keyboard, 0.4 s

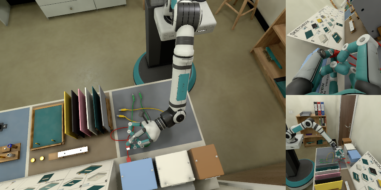R -89 823 124, -85 14 -51, 20 98 -7, 7, tips 0 -10 148, 26 -8 108, 6 10 147, -6 10 147, 20 6 93. Base. Camera 927, -3 91 40, 100 4 0

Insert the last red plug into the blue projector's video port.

> d18 f10 s22 i9 q6 j8 x7
